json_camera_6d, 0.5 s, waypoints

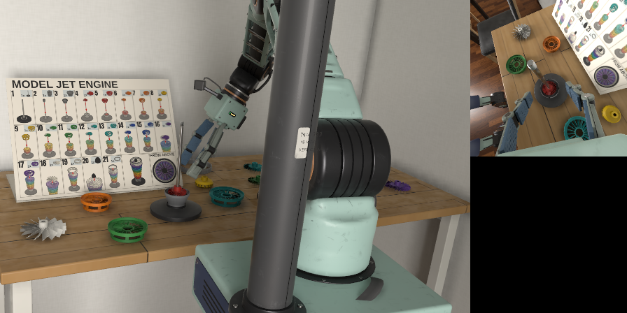R -106 16 1320, -55 83 10, -32 -32 89, 82. Base. Camera 1300, 10 -95 -30
{"arm": {"position": [-0.106, 0.016, 1.320], "rotation": [-0.767, -0.461, -0.446, -0.324, -0.321, 0.890], "gripper": 0.082}, "base": [0.000, 0.000, 0.000]}

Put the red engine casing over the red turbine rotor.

{"arm": {"position": [-0.106, 0.016, 1.320], "rotation": [-0.767, -0.461, -0.446, -0.324, -0.321, 0.890], "gripper": 0.082}, "base": [0.009, -0.015, 0.004]}
